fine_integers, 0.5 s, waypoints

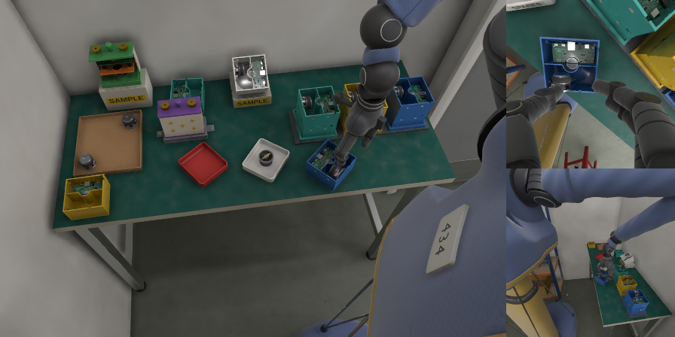R 206 -522 104, 1 0 -100, -43 -90 0, 55, tips 0 -54 177, 15 12 174, -15 35 178. Base. Camera 286 126 980, 15 -50 -85, -96 -27 -1
20634,-52175,10377,-30636,6952,-107,5501,0,-5398,17667,1517,1206,17420,-1517,3502,17826,0,0,0

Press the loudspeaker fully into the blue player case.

20377,-52153,7871,-30657,6816,-91,9777,0,-6077,17670,1517,5992,17828,-1517,5915,17809,1,1,0
